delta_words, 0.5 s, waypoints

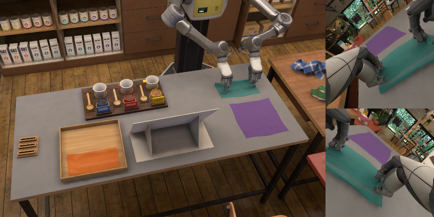R 435 1373 1458, 2 100 -7, 30 -7 -95, 22, tips 15 28 134, 25 66 136, 7 66 135, -11 43 71. L 604 1372 1504, 1 100 -7, -19 7 98, 17, tips 15 -31 134, 26 -65 136, 7 -63 135, -11 -43 71. Base. Camera 2231, 3 74 67, 100 -3 0

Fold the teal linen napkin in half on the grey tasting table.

R left 3 down 1 away 8 tipnear 1 close 13t502507500i500495500m500495500r500500500 L left 1 down 1 away 8 tipnear 1 close 13t502490500i500504500m500503500r500500499 B500500500
